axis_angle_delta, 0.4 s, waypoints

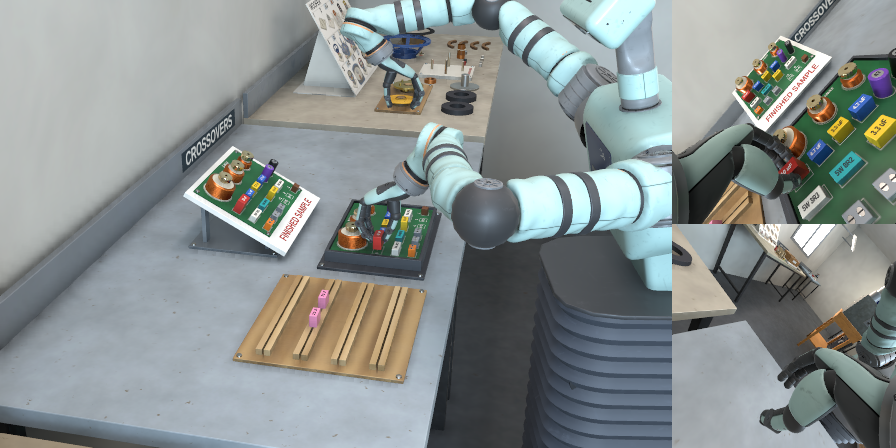R 472 -470 994, 0 0 -100, -100 0 0, 39, tips 12 13 105, 18 65 105, 3 65 105. L 521 48 901, 1 0 -100, -98 18 -1, 10, tips 13 -27 104, 20 -50 106, 5 -51 106. Base. Camera 540 1414 1538, 4 -91 -41, -100 -5 1

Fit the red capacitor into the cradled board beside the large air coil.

right position: 0.0 0.0 0.0; thumb: 0.0 0.0 0.0; index: 0.0 0.0 0.0; middle: 0.0 0.1 0.0
left position: 0.0 0.0 0.5; rotation: 0.38 -0.92 -0.08 0.1; gripper: 0.0; thumb: 0.0 -1.1 -0.3; index: -0.1 0.7 -0.3; middle: 0.0 0.6 -0.2
base: 0.0 0.0 0.0
